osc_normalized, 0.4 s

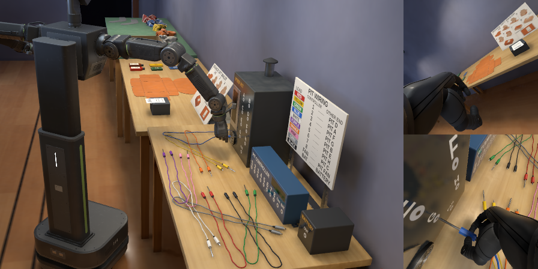R 133 -778 100, 61 6 -79, -70 -43 -58, 3, tips 15 27 90, 16 47 92, 5 38 52, -8 36 47, -19 35 42. L 300 402 247, 32 -14 -94, -85 40 -35, 13, tips 14 -21 91, 14 -58 91, 5 -37 62, -9 -34 56, -18 -33 50. Base. Camera -1698 -1346 994, 85 32 -42, 38 -92 5

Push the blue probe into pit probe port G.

[0.007, -0.004, 0.004, 0.004, 0.003, -0.001, 1.00, -0.002, 0.009, -0.009, -0.001, -0.010, -0.004, 0.000, 0.000, 0.007, 0.000, 0.000, 0.000, 0.000, 0.000, 0.000, -0.002, 0.002, 0.000, 0.000, 0.000, 0.000, 0.67, 0.000, 0.000, 0.000, 0.000, 0.000, 0.000, 0.000, 0.000, 0.000, 0.000, 0.000, 0.000, 0.000, 0.000, 0.000, 0.000, 0.000, 0.000]
